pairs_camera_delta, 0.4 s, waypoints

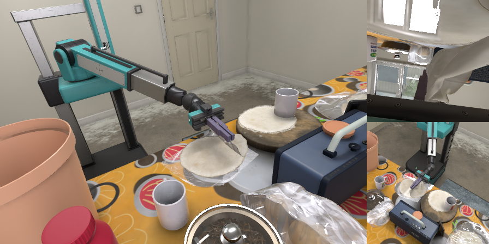R 148 47 697, 44 49 -76, 89 -31 32, 4. Camera 1246, -12 -86 -50

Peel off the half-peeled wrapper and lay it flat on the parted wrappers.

position x=-44 y=+59 z=+2 rotation rx=+5.0 ry=-1.4 rz=+1.9 grip=-4
